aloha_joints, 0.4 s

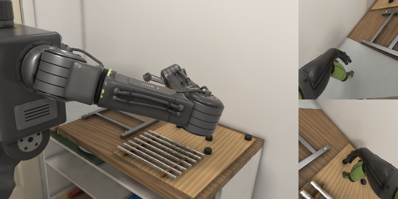R joints 67 49 -75 103 50 -63 44, 542 -187 65, 0 0 -100, 97 24 0, 36, tips 15 21 124, 24 72 125, 7 73 125, -10 40 66, -22 39 60. L joints 91 75 -100 113 75 -46 21, 472 305 103, -1 -1 -100, -93 38 0, 28, tips 15 -25 125, 24 -68 126, 6 -69 126, -10 -40 66, -21 -39 59. Torso joints 405. Base. Camera -285 -731 524, 72 59 -37, 65 -76 4
[1.592, 1.316, -1.744, 1.967, 1.312, -0.809, 0.366, 0.29, 0.015, -0.025, 0.125, 0.024, -0.068, 0.126, 0.006, -0.069, 0.126, -0.010, -0.040, 0.066, -0.021, -0.039, 0.059, 1.178, 0.855, -1.314, 1.800, 0.877, -1.094, 0.776, 0.38, 0.015, 0.021, 0.124, 0.024, 0.072, 0.125, 0.007, 0.073, 0.125, -0.010, 0.040, 0.066, -0.022, 0.039, 0.060, 0.405, 0.000, 0.000, 0.000]

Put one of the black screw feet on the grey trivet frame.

[1.593, 1.317, -1.744, 1.968, 1.312, -0.810, 0.366, 0.29, 0.015, -0.026, 0.124, 0.024, -0.069, 0.126, 0.006, -0.069, 0.125, -0.010, -0.040, 0.065, -0.021, -0.039, 0.059, 1.227, 0.776, -1.341, 1.642, 0.922, -1.050, 0.697, 0.38, 0.014, 0.021, 0.124, 0.024, 0.073, 0.125, 0.007, 0.072, 0.125, -0.010, 0.041, 0.066, -0.021, 0.039, 0.060, 0.404, 0.000, 0.000, 0.000]
